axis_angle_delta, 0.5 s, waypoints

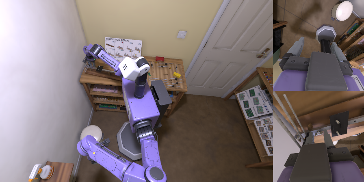R 353 -700 106, 0 0 -100, -84 54 0, 35. L 380 251 323, 0 0 -100, 0 -100 0, 94. Base. Camera 234 446 1233, -19 -52 -83, -96 26 6

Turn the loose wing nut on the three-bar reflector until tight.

right position: 0.0 0.0 0.1; rotation: 0.00 0.00 1.00 79.7
left position: -0.1 0.0 0.0; rotation: 0.53 -0.84 0.07 0.3
base: 0.0 0.0 0.0
